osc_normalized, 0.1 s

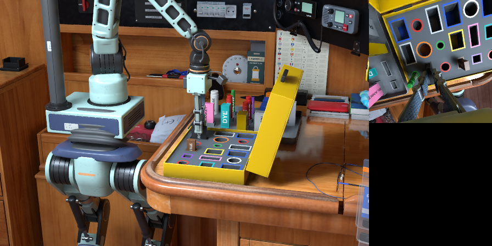R -16 -334 84, 0 0 -100, -100 0 0, 15. Base. Camera -1704 -760 720, 91 26 -34, 27 -96 -1

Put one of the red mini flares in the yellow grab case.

[0.004, -0.004, 0.076, 0.000, 0.000, 0.000, 0.78, 0.000, 0.000, 0.000]
